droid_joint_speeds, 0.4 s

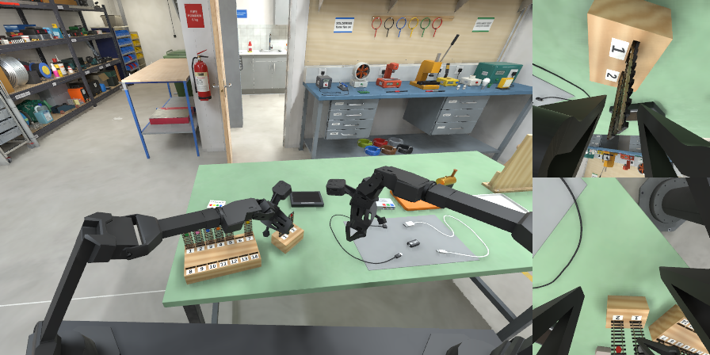R joints 34 -1 100 7 73 -34, 361 -236 174, 5 18 -98, -92 40 2, 66. L joints 55 36 68 -14 35 20, 455 -45 108, 49 -46 -74, 69 72 1, 28. Camera -119 2 685, 83 2 -56, 2 -100 0

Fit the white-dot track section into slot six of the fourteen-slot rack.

[0.00, 0.00, 0.00, 0.00, 0.00, 0.00, 0.00, 0.00, 0.00, 0.01, -0.02, 0.00, 0.02, 1.00]
